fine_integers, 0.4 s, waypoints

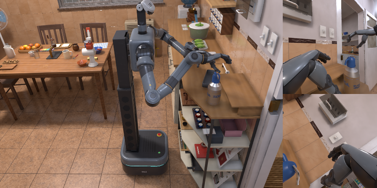R 574 -247 335, 68 -10 -72, 70 38 61, 62, tips 17 7 124, 27 86 125, 6 86 125, -16 86 121. L 514 17 226, 14 -77 -62, -84 24 -49, 96, tips 17 13 122, 29 -106 123, 6 -107 125, -18 -107 121. Base. Camera 183 -1582 1036, -9 82 -56, 100 7 -6
57356,-24749,33460,13885,19862,4292,6194,1706,737,12390,2711,8577,12474,560,8584,12464,-1612,8632,12115,51426,1732,22644,13228,-22210,11660,9600,1689,1270,12194,2906,-10602,12347,560,-10696,12458,-1799,-10701,12100,0,0,0

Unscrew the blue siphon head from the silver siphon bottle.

56397,-19787,30866,17729,23635,2319,6191,1710,736,12393,2703,8590,12474,560,8512,12461,-1624,8675,12114,50438,-4318,17286,19113,-14733,11512,9600,1683,1261,12196,2905,-10594,12350,560,-10686,12460,-1799,-10704,12098,4,0,-1
